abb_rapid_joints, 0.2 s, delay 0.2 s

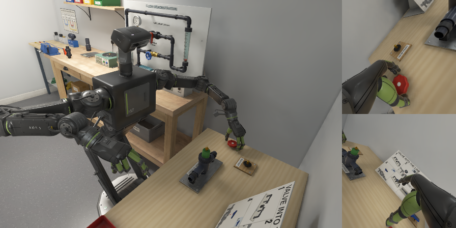R joints 62 102 -47 132 92 -41 15, 403 -315 223, 32 13 -94, 86 37 35, 96, tips 15 -12 123, 24 105 124, 6 106 125, -10 40 66, -21 39 59. L joints 60 66 -65 99 71 -52 11, 524 316 21, 0 0 -100, -93 38 0, 78, tips 15 0 124, 24 -93 125, 7 -92 125, -10 -41 62, -22 -40 56. Torso joints 393. Base. Camera 773 -592 713, -52 68 -51, 77 64 5
T_ROB_R: MoveAbsJ [61.7,102.1,-47.2,131.6,91.8,-40.9,14.6], vmax, fine, tool0;
T_ROB_R: g_MoveTo 96.0;
T_ROB_R: Set_thumb [15.0,-12.3,123.0];
T_ROB_R: Set_index [23.9,105.4,124.3];
T_ROB_R: Set_middle [6.1,106.3,125.3];
T_ROB_R: Set_ring [-9.9,39.9,66.5];
T_ROB_R: Set_little [-21.2,39.4,59.2];
T_ROB_L: MoveAbsJ [60.0,66.1,-65.3,99.2,71.4,-52.3,10.9], vmax, fine, tool0;
T_ROB_L: g_MoveTo 77.5;
T_ROB_L: Set_thumb [14.9,0.0,124.5];
T_ROB_L: Set_index [24.0,-92.7,125.3];
T_ROB_L: Set_middle [6.6,-92.4,125.3];
T_ROB_L: Set_ring [-10.0,-40.7,62.1];
T_ROB_L: Set_little [-21.8,-39.6,55.5];
Set_torso [393.4];
Set_base [0.0,0.0,0.0];

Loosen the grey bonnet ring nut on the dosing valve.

T_ROB_R: Set_thumb [14.9,-12.0,123.1];
T_ROB_R: Set_index [23.1,105.6,124.3];
T_ROB_R: Set_middle [5.9,106.3,125.3];
T_ROB_R: Set_ring [-9.9,40.0,66.4];
T_ROB_R: Set_little [-21.0,39.5,59.2];
T_ROB_L: MoveAbsJ [63.8,66.1,-63.2,100.1,76.3,-57.5,6.6], vmax, fine, tool0;
T_ROB_L: g_MoveTo 77.1;
T_ROB_L: Set_thumb [14.9,-1.0,124.5];
T_ROB_L: Set_index [23.9,-93.5,125.5];
T_ROB_L: Set_middle [6.6,-92.3,125.2];
T_ROB_L: Set_ring [-9.9,-40.6,65.4];
T_ROB_L: Set_little [-20.9,-38.6,59.5];
Set_base [-0.2,0.0,0.0];
